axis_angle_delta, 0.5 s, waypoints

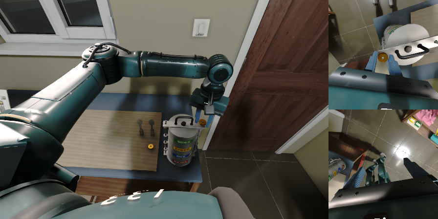R 281 -381 380, 0 1 -100, -48 -88 -1, 110. L 463 28 247, 0 0 -100, 15 99 0, 31. Base. Head 23 43. Camera 106 32 614, 67 29 -68, 39 -92 0

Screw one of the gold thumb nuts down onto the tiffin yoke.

right position: 0.0 0.0 -0.1; rotation: -0.34 0.26 0.90 0.9
left position: 0.0 0.0 0.1; rotation: 0.00 0.00 1.00 60.5
base: 0.0 0.0 0.0
head: -0.2 0.0
